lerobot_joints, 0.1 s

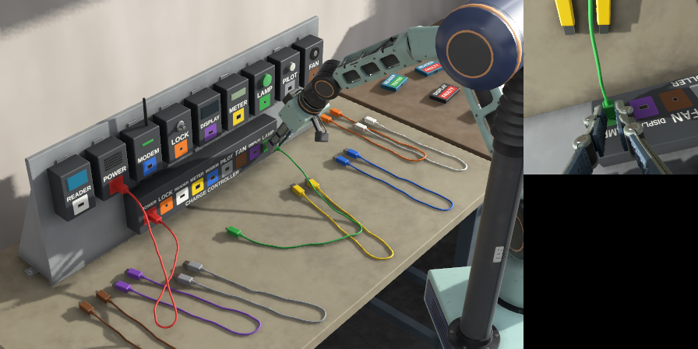R joints -10 48 31 85 -41 21 19, 642 383 93, 43 36 -83, -65 76 -1, 15. Torso joints 370. Base. Camera -1042 616 1209, 81 -9 -58, -12 -99 0
{"j1.pos": -9.9, "j2.pos": 47.8, "j3.pos": 30.5, "j4.pos": 85.5, "j5.pos": -40.9, "j6.pos": 20.9, "j7.pos": 18.7, "grip.pos": 11, "t1.pos": 369.6, "forward.pos": 0.0, "left.pos": 0.0, "turn_left.pos": 0.0}

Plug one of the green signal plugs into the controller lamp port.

{"j1.pos": -9.9, "j2.pos": 47.8, "j3.pos": 30.5, "j4.pos": 85.5, "j5.pos": -40.9, "j6.pos": 20.8, "j7.pos": 18.7, "grip.pos": 23, "t1.pos": 369.7, "forward.pos": 0.1, "left.pos": 0.1, "turn_left.pos": 0.0}
